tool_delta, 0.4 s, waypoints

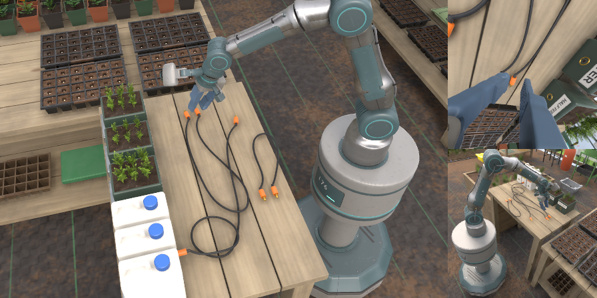R -101 1016 1060, -36 93 9, -85 -29 -43, 25. Base. Camera 1973, 0 76 65, 100 0 0

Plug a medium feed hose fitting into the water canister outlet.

R476492549500496507500 B500500500
